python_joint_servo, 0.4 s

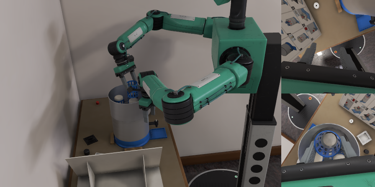R joints 99 9 -100 77 -58 81 96, 570 79 397, -32 20 -93, 54 84 0, 58. L joints 95 55 -105 125 -94 79 -132, 465 231 308, 0 -1 -100, -38 -93 1, 58. Torso joints 812. Base. Camera 306 1423 1150, 14 -85 -51, -99 -12 -6
right.servo_j([1.721, 0.161, -1.740, 1.339, -1.007, 1.412, 1.679])
right.gripper.move(0.058)
left.servo_j([1.650, 0.955, -1.824, 2.178, -1.644, 1.385, -2.302])
left.gripper.move(0.058)
torso.move(0.812)
base.move(0.000, 0.000, 0.000)

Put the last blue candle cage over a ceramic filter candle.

right.servo_j([1.708, 0.161, -1.748, 1.339, -1.018, 1.400, 1.672])
right.gripper.move(0.048)
left.servo_j([1.650, 0.956, -1.824, 2.177, -1.643, 1.384, -2.304])
